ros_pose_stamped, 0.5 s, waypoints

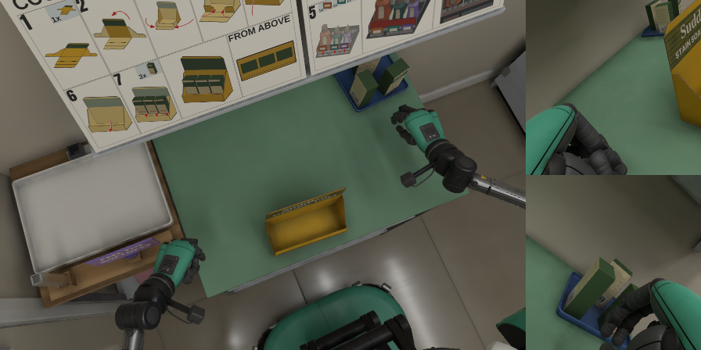R 559 -310 87, 43 -3 -90, 90 -7 43, 4, tips 16 40 121, 23 59 124, 6 59 123, -10 40 65, -21 39 59. L 459 260 120, -4 -30 -95, -83 55 -14, 0, tips 21 -44 80, 18 -47 124, 6 -44 74, -10 -40 66, -23 -39 60. Base. Camera 327 168 1134, 24 -11 -97, -42 -91 0
right_pose: {position: {x: 0.5586, y: -0.3100, z: 0.0875}, orientation: {x: 0.717, y: 0.662, z: 0.150, w: 0.159}}
right_gripper: {position: 0.0039}
right_thumb: {thumb_x: 0.0160, thumb_y: 0.0401, thumb_z: 0.1212}
right_index: {index_x: 0.0229, index_y: 0.0594, index_z: 0.1236}
right_middle: {middle_x: 0.0061, middle_y: 0.0586, middle_z: 0.1230}
right_ring: {ring_x: -0.0100, ring_y: 0.0404, ring_z: 0.0649}
right_little: {little_x: -0.0210, little_y: 0.0391, little_z: 0.0585}
left_pose: {position: {x: 0.4594, y: 0.2600, z: 0.1198}, orientation: {x: 0.459, y: -0.875, z: 0.124, w: 0.086}}
left_gripper: {position: 0.0000}
left_thumb: {thumb_x: 0.0209, thumb_y: -0.0437, thumb_z: 0.0804}
left_index: {index_x: 0.0177, index_y: -0.0466, index_z: 0.1242}
left_middle: {middle_x: 0.0062, middle_y: -0.0437, middle_z: 0.0743}
left_ring: {ring_x: -0.0101, ring_y: -0.0399, ring_z: 0.0665}
left_little: {little_x: -0.0227, little_y: -0.0387, little_z: 0.0598}
base: {forward: 0.0000, left: 0.0000, turn_left: 0.000}

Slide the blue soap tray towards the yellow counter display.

right_pose: {position: {x: 0.5995, y: -0.3287, z: 0.0675}, orientation: {x: 0.705, y: 0.660, z: 0.174, w: 0.191}}
right_gripper: {position: 0.0095}
right_thumb: {thumb_x: 0.0147, thumb_y: 0.0327, thumb_z: 0.1238}
right_index: {index_x: 0.0233, index_y: 0.0609, index_z: 0.1254}
right_middle: {middle_x: 0.0062, middle_y: 0.0610, middle_z: 0.1248}
right_ring: {ring_x: -0.0099, ring_y: 0.0404, ring_z: 0.0659}
right_little: {little_x: -0.0214, little_y: 0.0391, little_z: 0.0594}
left_pose: {position: {x: 0.4599, y: 0.2601, z: 0.1190}, orientation: {x: 0.459, y: -0.875, z: 0.124, w: 0.086}}
left_thumb: {thumb_x: 0.0212, thumb_y: -0.0441, thumb_z: 0.0806}
left_index: {index_x: 0.0169, index_y: -0.0464, index_z: 0.1240}
left_middle: {middle_x: 0.0062, middle_y: -0.0435, middle_z: 0.0744}
left_ring: {ring_x: -0.0101, ring_y: -0.0399, ring_z: 0.0664}
left_little: {little_x: -0.0231, little_y: -0.0379, little_z: 0.0603}
